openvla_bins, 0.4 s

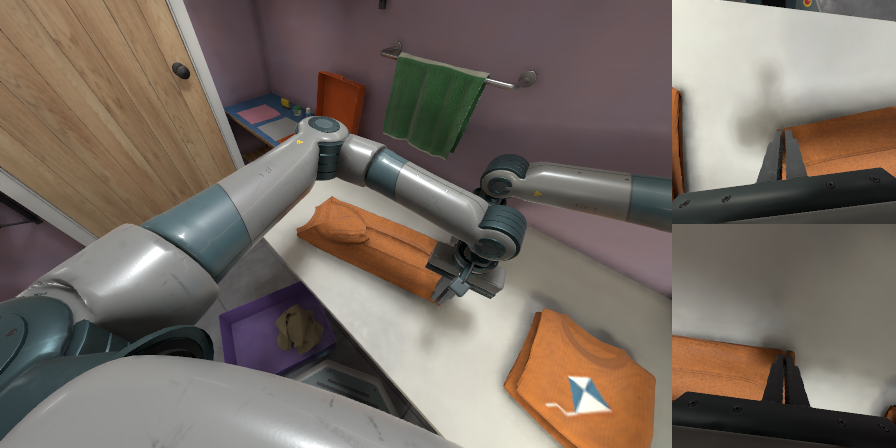R 337 70 648, 0 64 77, 85 41 -34, 4. L 255 180 557, 0 64 77, -85 -41 34, 6. Base. Head 18 50. Camera 569, 0 -64 -77

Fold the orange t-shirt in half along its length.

144 121 133 127 119 119 8 152 124 131 128 119 118 11 128 128 128 128 128
